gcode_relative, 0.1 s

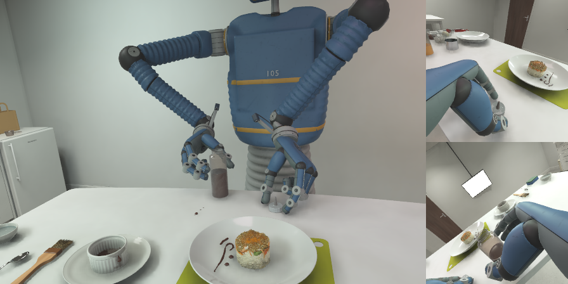R 604 -140 102, 52 74 -42, 82 -57 0, 80, tips 26 22 198, 41 128 200, 11 128 199, -18 65 107. L 674 74 25, 48 -34 -81, -58 -81 0, 34, tips 28 -33 198, 27 -117 200, 11 -70 120, -18 -65 107. Camera 1528 185 447, -91 -33 -25, -32 95 -7

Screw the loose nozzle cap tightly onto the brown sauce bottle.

T1 G91 G1 X-0.4 Y0.3 Z-0.1 A0.0 B0.0 C0.0 S80.1
T2 G91 G1 X0.0 Y0.0 Z0.0 A0.0 B0.0 C0.0 S34.4
